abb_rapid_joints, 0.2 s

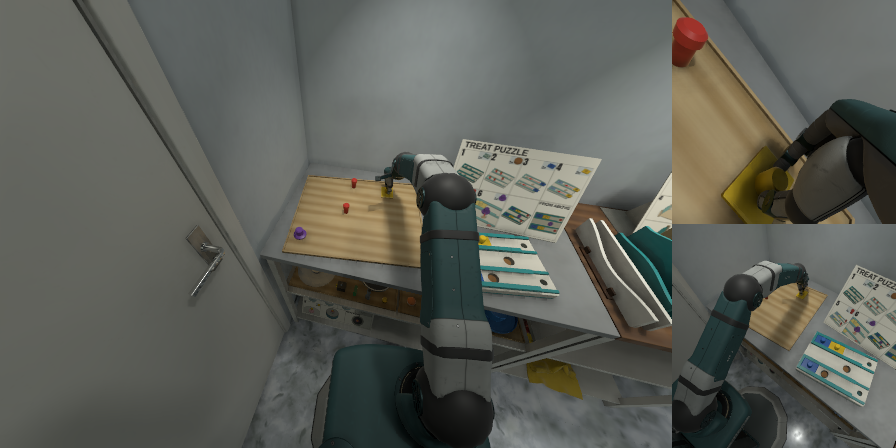R joints -4 54 66 23 -6, 793 60 32, 1 -7 -100, 99 16 0, 10, tips 14 29 124, 16 63 126, 7 43 70. Torso joints 530. Base. Camera 16 184 678, 64 9 -76, 14 -99 0
MoveAbsJ [-3.8,53.7,66.2,22.7,-6.4], vmax, fine, tool0;
g_MoveTo 9.8;
Set_thumb [14.3,28.5,124.2];
Set_index [15.7,63.3,125.8];
Set_middle [6.5,43.5,69.6];
Set_torso [530.3];
Set_base [0.0,0.0,0.0];

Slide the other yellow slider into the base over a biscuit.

MoveAbsJ [-3.4,53.5,66.8,22.5,2.9], vmax, fine, tool0;
g_MoveTo 0.0;
Set_thumb [15.5,33.1,123.5];
Set_index [16.2,58.8,124.7];
Set_middle [6.4,43.4,70.1];
Set_base [0.1,0.0,0.0];
